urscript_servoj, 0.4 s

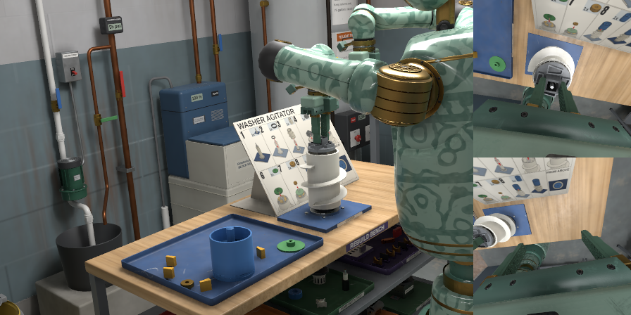R joints 137 63 -119 111 -107 111 -173, 427 -331 317, 0 0 -100, 0 -100 0, 110. L joints 109 -4 -100 81 133 -98 -75, 438 -86 229, 1 0 -100, -11 -99 0, 26. Torso joints 336. Base. Camera -400 1300 613, 62 -75 -25, -78 -62 -8
servoj([2.3974, 1.1005, -2.0817, 1.9343, -1.8725, 1.9387, -3.0147]) # right
rq_move(0) # right
servoj([1.8967, -0.0618, -1.7471, 1.4083, 2.3155, -1.7057, -1.3008]) # left
rq_move(195) # left
set_torso([0.336])
set_base([0.000, 0.000, 0.0000])

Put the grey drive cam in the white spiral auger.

servoj([2.3973, 1.1008, -2.0818, 1.9351, -1.8726, 1.9387, -3.0140]) # right
servoj([1.8871, -0.0593, -1.7503, 1.4141, 2.3020, -1.6981, -1.2998]) # left
rq_move(255) # left
